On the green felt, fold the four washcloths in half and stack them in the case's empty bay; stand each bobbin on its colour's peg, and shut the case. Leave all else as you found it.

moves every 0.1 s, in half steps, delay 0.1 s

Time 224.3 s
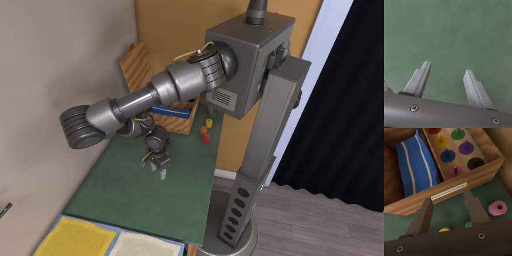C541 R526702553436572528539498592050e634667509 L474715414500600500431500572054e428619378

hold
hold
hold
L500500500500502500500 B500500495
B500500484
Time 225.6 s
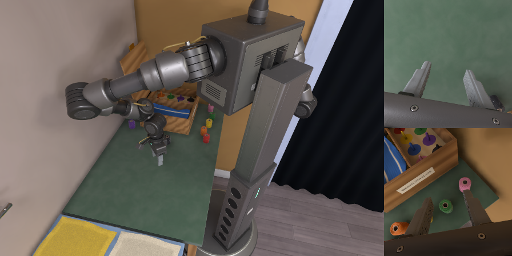C541 R557702559447572545564498577050e648667485 L468716441500600500455500589054e412619424

B500500416
B500500418
B500500420
B500500424
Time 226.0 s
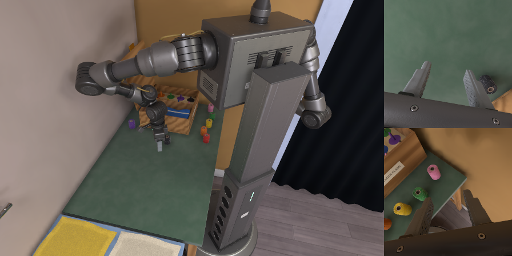C541 R582702557459572556580498560050e654667464 L468716464500600500477500597054e409619460

B500500429
B500500438
B500500447
B500500458
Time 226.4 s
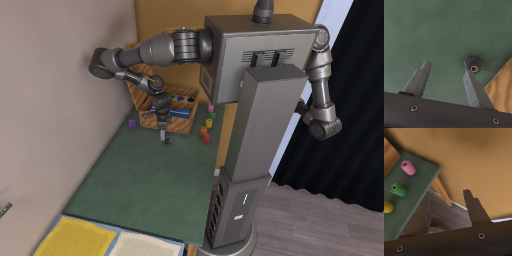C541 R602702551471572563590498543050e654667447 L472716482500600500496500600054e413619488

R498500500 B500500468
B500500480
R498500501 L499500498
hold
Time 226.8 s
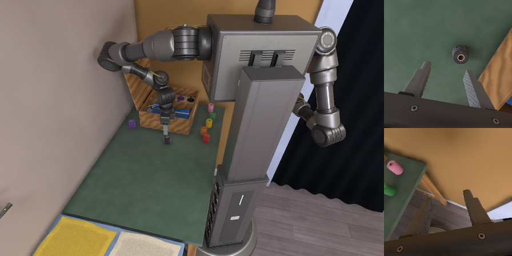C541 R610702548476572565593498536050e653667441 L475716489500600500505500600054e416619498

hold
hold
hold
hold
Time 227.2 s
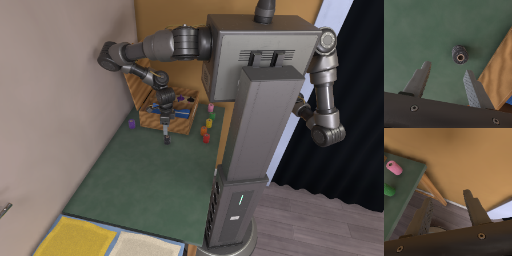C541 R609702548476572565593498536050e653667441 L474716489500600500504500600054e416619497

B501500500
B504500500
B506500500
B507500500
